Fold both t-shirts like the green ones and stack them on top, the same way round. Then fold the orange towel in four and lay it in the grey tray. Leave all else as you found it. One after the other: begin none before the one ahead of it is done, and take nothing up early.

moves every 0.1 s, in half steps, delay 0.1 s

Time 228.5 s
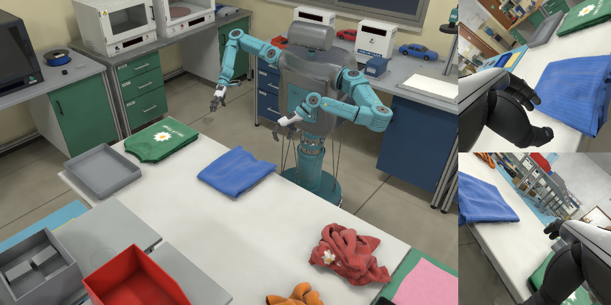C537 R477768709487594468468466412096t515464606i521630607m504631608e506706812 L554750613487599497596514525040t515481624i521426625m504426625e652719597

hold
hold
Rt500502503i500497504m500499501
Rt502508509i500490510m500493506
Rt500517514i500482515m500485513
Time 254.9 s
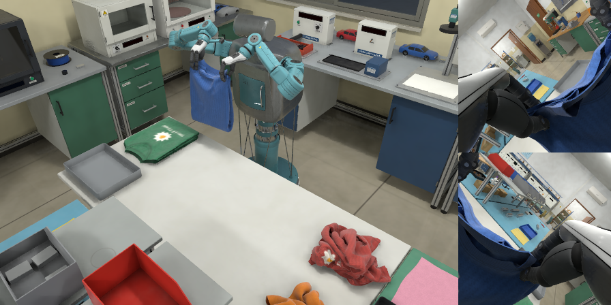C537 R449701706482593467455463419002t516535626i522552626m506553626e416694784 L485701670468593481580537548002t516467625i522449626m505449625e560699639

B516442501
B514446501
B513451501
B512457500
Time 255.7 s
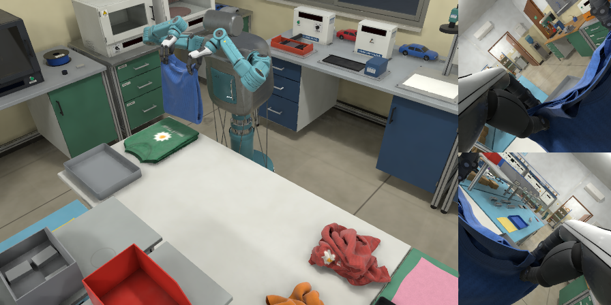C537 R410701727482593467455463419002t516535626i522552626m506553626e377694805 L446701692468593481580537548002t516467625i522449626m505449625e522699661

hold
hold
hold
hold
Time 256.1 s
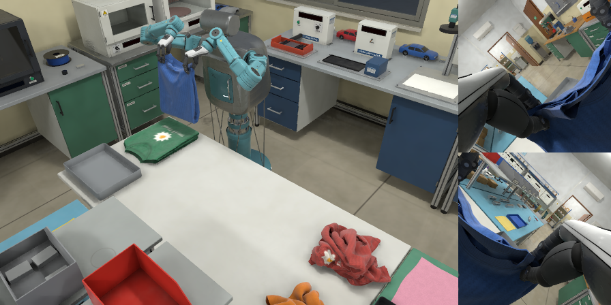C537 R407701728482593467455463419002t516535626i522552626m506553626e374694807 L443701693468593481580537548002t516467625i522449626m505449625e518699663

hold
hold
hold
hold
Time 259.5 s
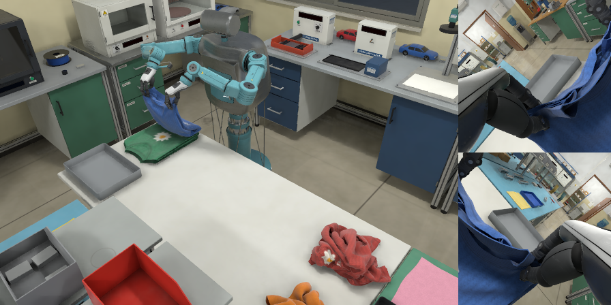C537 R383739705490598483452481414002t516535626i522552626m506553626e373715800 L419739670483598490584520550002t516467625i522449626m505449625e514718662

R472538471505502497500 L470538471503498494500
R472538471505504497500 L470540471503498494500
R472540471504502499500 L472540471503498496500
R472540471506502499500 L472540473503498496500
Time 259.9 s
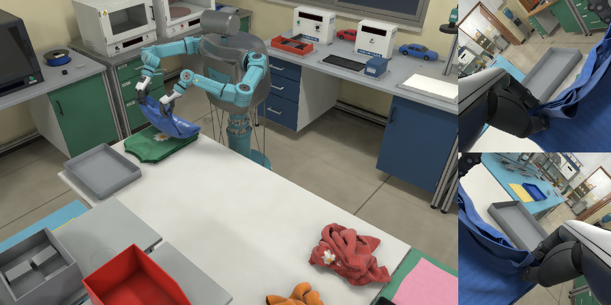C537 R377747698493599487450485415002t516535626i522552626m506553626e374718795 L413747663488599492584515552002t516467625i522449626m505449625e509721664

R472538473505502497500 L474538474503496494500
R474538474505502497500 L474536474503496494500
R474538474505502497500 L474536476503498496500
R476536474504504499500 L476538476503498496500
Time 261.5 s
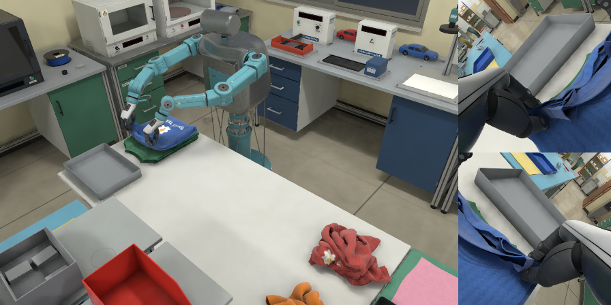C537 R359775679500600500443500418002t516535626i522552626m506553626e390726770 L395775644500600500580500559002t516467625i522449626m505449625e484726678

L499502496
hold
hold
hold
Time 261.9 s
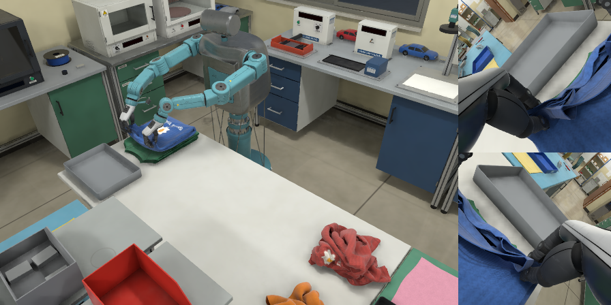C537 R358776678500600500443500418002t516535626i522552626m506553626e391726769 L394776643500600500580500560003t516467625i522449626m505449625e482726680

hold
L500500502
hold
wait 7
R504500503 L504500503 B501500500
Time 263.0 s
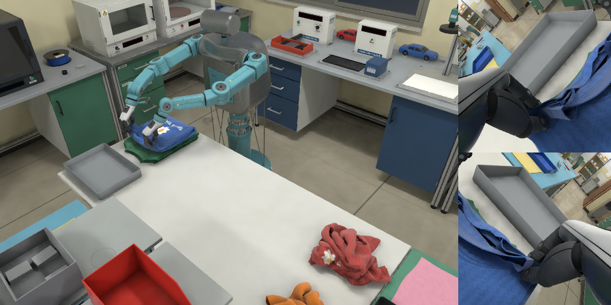C537 R358776678500600500443500418002t516535626i522552626m506553626e391726769 L394776644500600500580500560002t516467625i522449626m505449625e483726680

R507500505 L507500507 B504500500
R509500509502500500500 L511500510 B507500500
R512502512 L512502512 B509500500
R516500517e478500525 L516502515 B511500500
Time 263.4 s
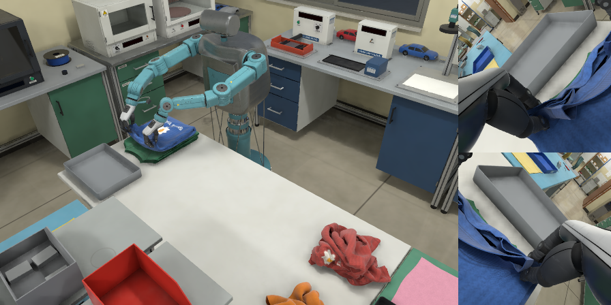C537 R358776679500600500443500418002t516535626i522552626m506553626e389727769 L394776644500600500580500560002t516467625i522449626m505449625e484727677

R519500519e477498529 L519500519 B513500500
R519500521 L519500519 B514500500
R521500522 L521500520 B514500500
R521500522 L523500522 B515500500
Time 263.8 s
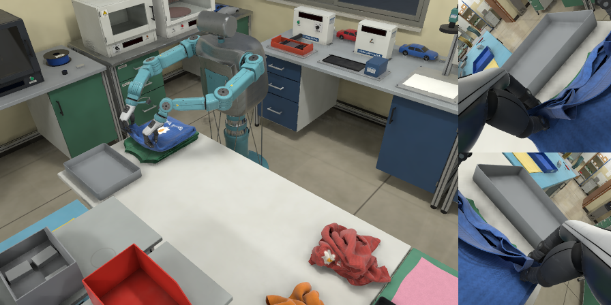C537 R358776679500600500443500418002t516535626i522552626m506553626e380727771 L394776644500600500580500560002t516467625i522449626m505449625e486729669

R521500522 L523500522 B515500500
R521502522 L519502521 B514500500
R519502521 L519500519 B513500500
R518500517 L518498517e518496491 B511500500
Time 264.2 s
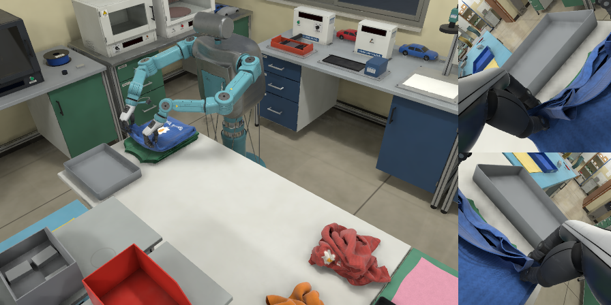C537 R358776679500600500442500418002t516535626i522552626m506553626e373728772 L394776644500600500580500560002t516467625i522449626m505449625e487730661

R514500512 L514500514 B509500500
R511498510 L510500512 B507500500
R507500509 L507500507 B505500500
L504500503
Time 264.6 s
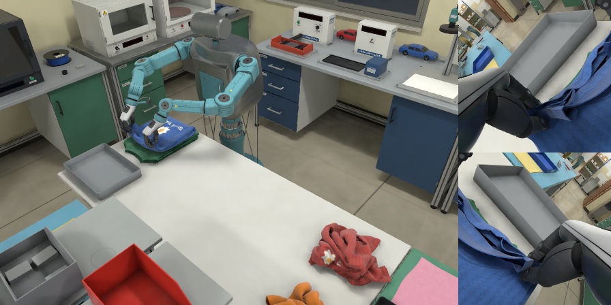C537 R358776679500600500442500418002t516535626i522552626m506553626e368728772 L394776644500600500580500560002t516467625i522449626m505449625e487730657

hold
hold
hold
hold
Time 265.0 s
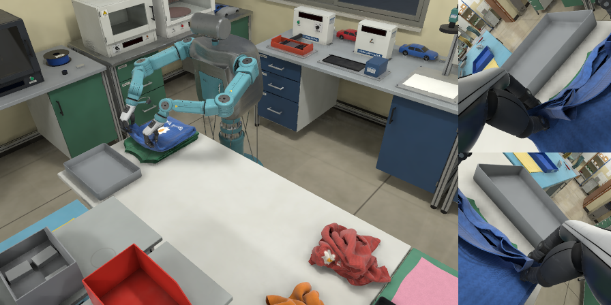C537 R358776679500600500442500418002t516535626i522552626m506553626e368729772 L394776644500600500580500560002t516467625i522449626m505449625e487730656

hold
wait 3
R498502498502500498500 L498502498502500498500
R496506497505500497500 L497506495505500495500
R495508495507502495500 L495508495505498493500
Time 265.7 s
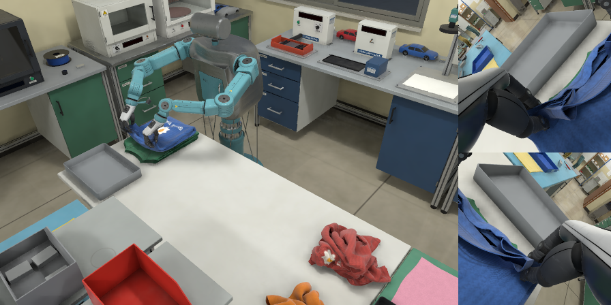C537 R358776679500600501442501418002t516535626i522552626m506553626e368729772 L394776644500600501580499560002t516467625i522449626m505449625e487730656

R491510494509502493500 L493508493506498491500
R491510492511502494500 L493510491508498489500
R491510492511502492500 L493512491508498489500
R493510493509502491500 L493512493508498489500
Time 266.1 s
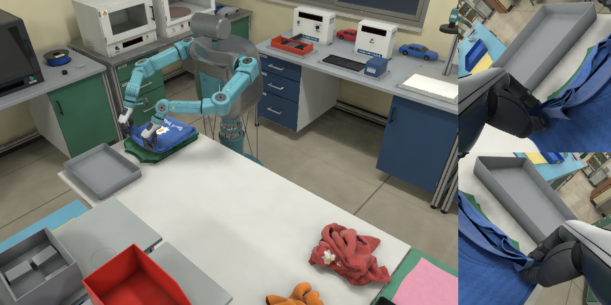C537 R356778678505600507442509419002t516535626i522552626m506553626e370728767 L393778642507600506579491561003t516467625i522449626m505449625e482729659

R493510493509502493500 L491510492508498489500
R491510492511502494500 L491510492508498491500
R493510493509502493500 L493510493506498491500
R495508493507502495500 L495508493505498493500
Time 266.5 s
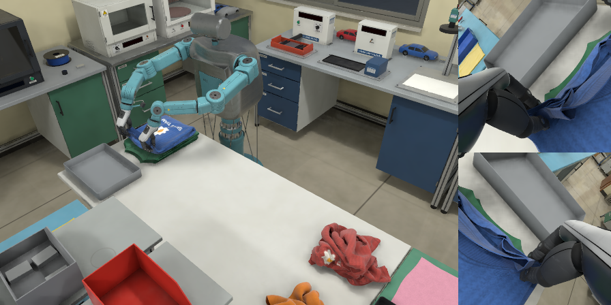C537 R355780677511598515441519421002t516535626i522552626m506553626e374727761 L392780641514598512577481561003t516467625i522449626m505449625e475728663

R494506497507500497500 L497506493503500494500
R496504497504500499500 L499504496503500496500
hold
R500500500500500500500
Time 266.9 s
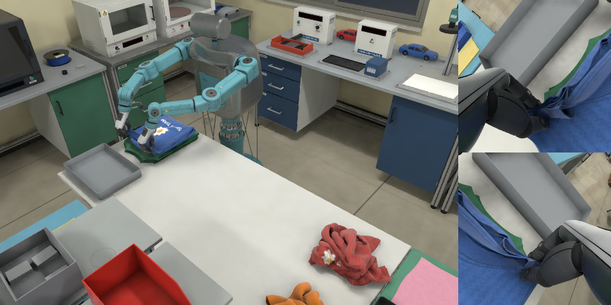C537 R354782676514597519441524423002t516535626i522552626m506553626e378726756 L391782640519597515576476561003t516467625i522449626m505449625e471727666

hold
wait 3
R498502500
hold
hold
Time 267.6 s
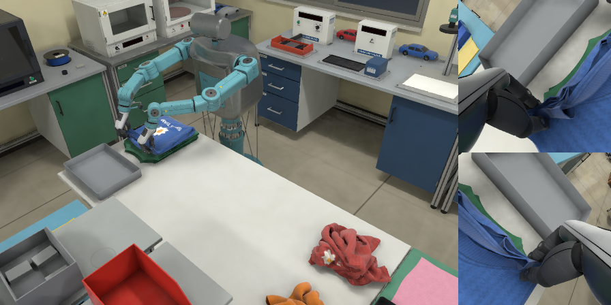C537 R354782676514597519441524423002t516535626i522552626m506553626e378726756 L391782640519597515576476561003t516467625i522449626m505449625e471727666

R500500500
hold
hold
hold
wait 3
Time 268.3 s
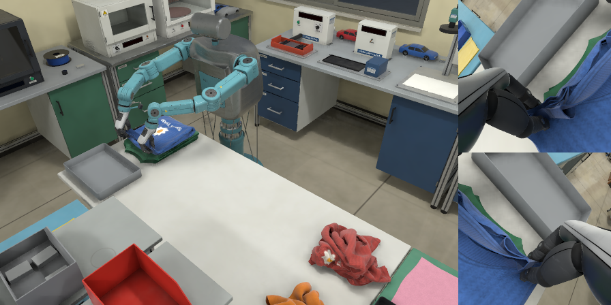C537 R354782676514597519441524423002t516535626i522552626m506553626e378726756 L391782640519597515576476561003t516467625i522449626m505449625e471727666

hold
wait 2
R502500500498498500500t503537483 L500500502498502500500
R504498501496496501500t502528488i498485493m499494496 L501500504498504502500t502473489i498514494m499504497
R502498500495498503500t500504496i499506499m498510499 L500500502495504505500t500495497i500493500m499488500
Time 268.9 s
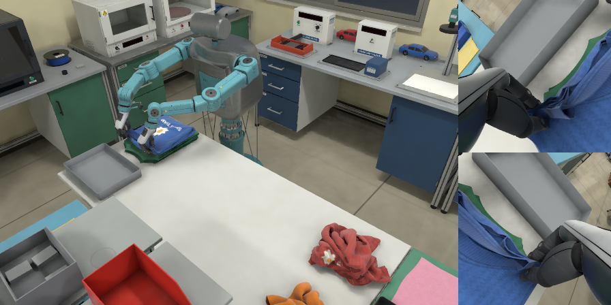C537 R354782676514597519442524422002t516535626i522552626m506553626e378727757 L391782640519597515576476561003t516467625i522449626m505449625e471727666

R499500496493500505500t499483499i500523500m499523500 L496500499495502507500t499516500i500475501m499476501
R497500493493500505500t499478499i498525500m500520499 L494500497495500507500t500521500i500475500m500480500
R497500493493500505500t499475499i497526498m500519499 L492500497495500507500t500523500i499475498m500481500
R499500494493500507500t500488500i498512499m500509500 L492500499495500507500t500511499i500489498m500491499
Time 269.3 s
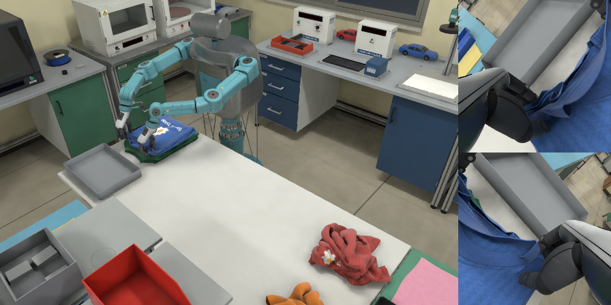C537 R354782675511598515442518421030t516525625i522569626m504571626e376728759 L390782640515598511578482560031t515476625i521431627m504429626e474728664

R499500492491500507500t500497500i499504499 L492500499495500507500t500503500
R498500488491500505500m500501500 L490500498495500507500t500499500i500501500m500499500
R496500485493500505500i501498501 L486500496495500507500
R499500484493498505500 L485500495495500507500
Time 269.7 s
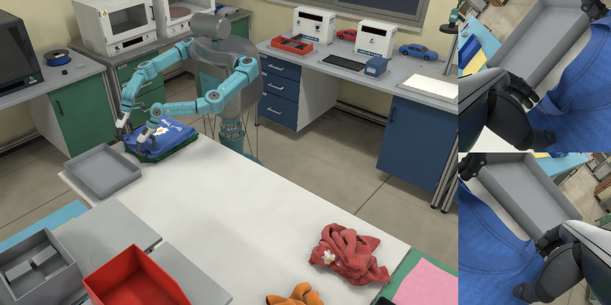C537 R354782673507599509441511420052t515513624i521581625m504580626e375729761 L388782640509599507579488561051t515487624i521420625m504421625e475729664

R497500483493500507500i500499500 L483500495492500509500
R493498479491500507500 L479500495492500509500
R494498475489500508500 L475498494492500511500
R490498474489500508500 L473498492492500511500
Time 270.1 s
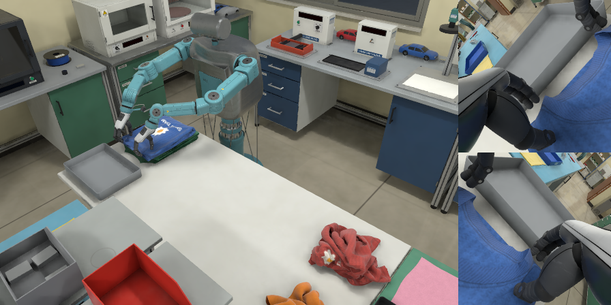C537 R353781669502600503441504419050t515514624i521579625m504580625e376729759 L384782638503600502579496561050t515486624i521421625m504421625e474730665

R488498474489500508500 L473498490490500511500
R488498472489500508500 L472498485490500513500
R486500471489500508500 L472498485492500513500
R488500474489500508500 L476500486492500511500
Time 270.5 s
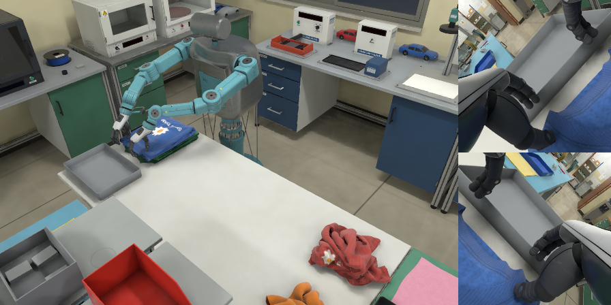C537 R350781663496600495441494419050t515514624i521579625m504580625e379730757 L378781636495600495579507561050t515486624i521421625m504421625e471731667

R487500478488500510500 L478500488490500511500
R489500482486500510500 L482500489490500513500
R490496486487500508500 L487494490492500513500
R495480493491500507500 L493482493492500509500
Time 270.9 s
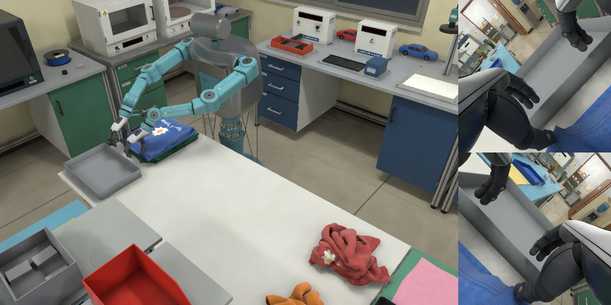C537 R347781657490599486442483421051t515514624i521579625m504580625e381731755 L373781633487599489578517560050t515486624i521421625m504421625e469732669

R496468497493500507500t500501500e484484512 L496470497493500507500e512486486
R498474498 L500476498
L500490500500500502500
hold
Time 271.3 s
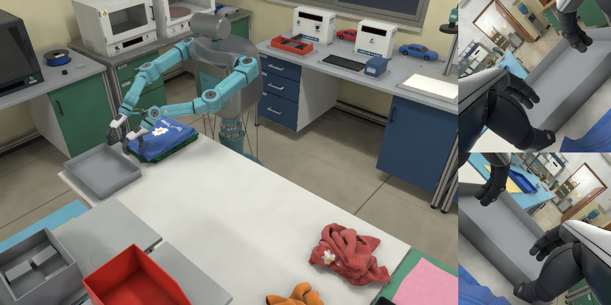C537 R346776656485597481443476422050t515514625i521579625m504580625e378729757 L372776632481597485577524559050t515486624i521421625m504421625e471730667

hold
hold
hold
R502478511 L512478500
R504456523502498498500 L524456502502500498500
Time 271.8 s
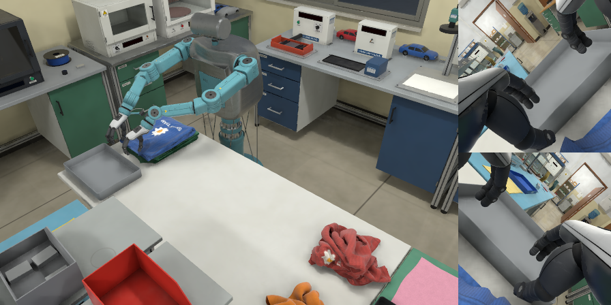C537 R346776656486597481443476422050t515514625i521579625m504580625e379729756 L372776632481597485577524559050t515486624i521421625m504421625e471730667

R505438533503498496500 L532438505503502496500
R508436538505498497500 L537434508503504494500
R511432544505498497500 L545432509503504494500
R514434549505496495500 L550432514505502495500
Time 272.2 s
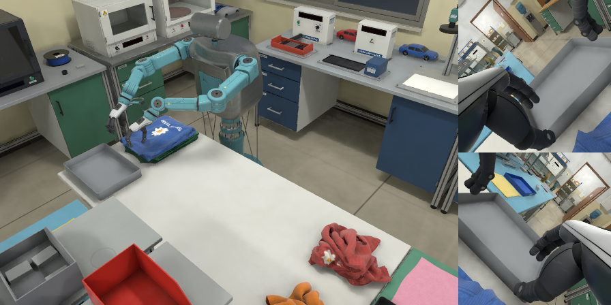C537 R348763663487598483443479420050t515514625i521579625m504580625e372725763 L379763633483598487578521558050t515486624i521421625m504421625e478726660

R519442556507494495500 L558440519505504495500
R523452560507494495500e472470550 L561452522505506493500e553472470
R526460565509492495500 L567462525506510491500
R531464572511488494500 L572464530506512489500
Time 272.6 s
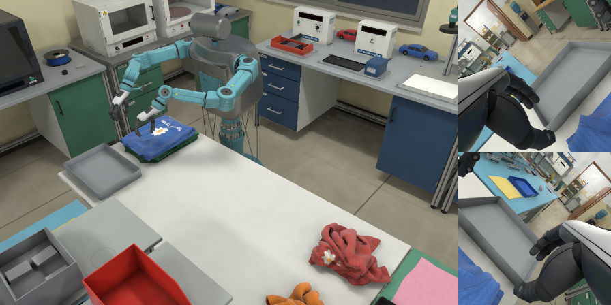C537 R352751676491599486446483417050t515514625i521579625m504580625e365719774 L392751637487599490581516556050t515486624i521421625m504421625e489720654

R536470577511486494500 L577468535508512489500
R538472577511486494500 L579470539508512489500
R542476580511486494500 L582474542506514489500
R546478582511488494500 L584478544506514489500e561482487
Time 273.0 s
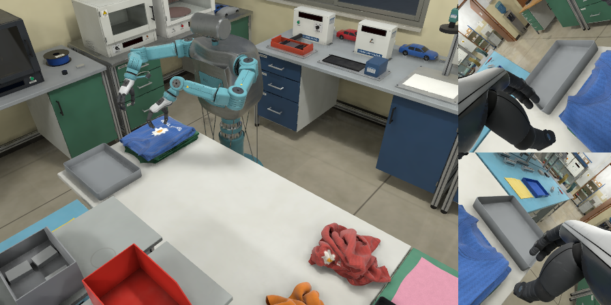C537 R360744692495600492454491412050t515514625i521579625m504580625e361715786 L409744645493600495587508549050t515486624i521421625m504421625e502717649

R548482583511488494500e491482555 L582482545508512489500
R548486579511488494500e493482554 L580484547508512489500
R547490576511490494500 L578490545506510491500
R544494570511490494500 L572494544506510491500
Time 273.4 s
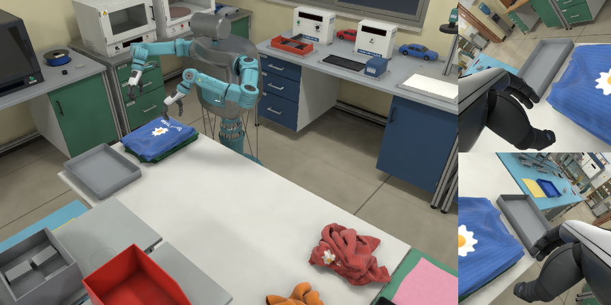C537 R370741710499600499462499408050t515514625i521579625m504580625e358712799 L426741655500600499591501541050t515486624i521421625m504421625e515714647

R541496561509490495500 L564496541505508493500
R534498552507492497500 L553498535505508493500
R521500532 L531500521
R506500511
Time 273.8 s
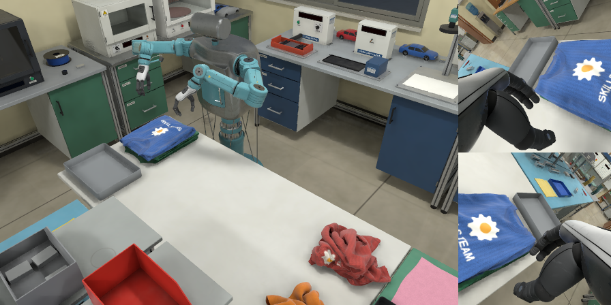C537 R378740722501600504467504406050t515514625i521579625m504580625e358712808 L439740663504600501593496536050t515486624i521421625m504421625e525713647

L500502500
hold
R500500500500500498500
B500502500
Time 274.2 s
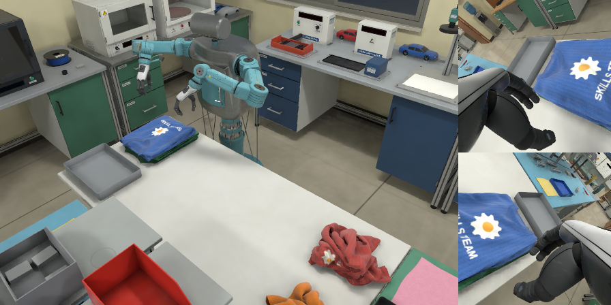C537 R378740723502600504467505406050t515514625i521579625m504580625e358711808 L440740663505600502593495536050t515486624i521421625m504421625e526713647

B499506500
B499511500
B499516500
B499520500
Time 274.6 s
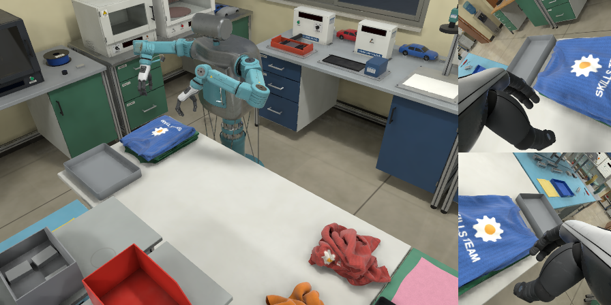C537 R381740721502600504467505406050t515514625i521579625m504580625e360712807 L442740661505600502593495536050t515486624i521421625m504421625e527713646

L500500498 B498524500
B498528500
B498532500
B498536500
